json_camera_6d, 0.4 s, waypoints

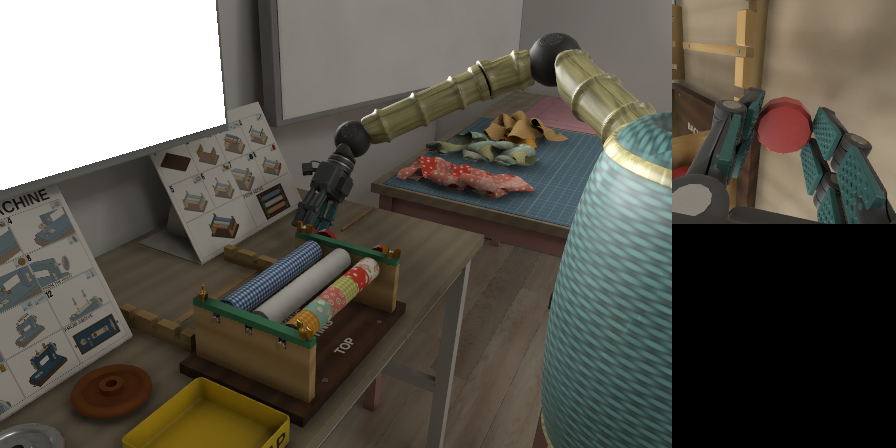R -58 5 1392, -42 88 -20, 47 40 79, 45. Base. Camera 1394, 4 -91 -41
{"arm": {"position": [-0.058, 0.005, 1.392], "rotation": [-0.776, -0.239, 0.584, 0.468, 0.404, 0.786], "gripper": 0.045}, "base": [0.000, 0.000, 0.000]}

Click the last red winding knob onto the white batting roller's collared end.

{"arm": {"position": [-0.016, 0.011, 1.334], "rotation": [-0.832, -0.228, 0.505, 0.185, 0.745, 0.641], "gripper": 0.036}, "base": [0.000, 0.000, 0.000]}
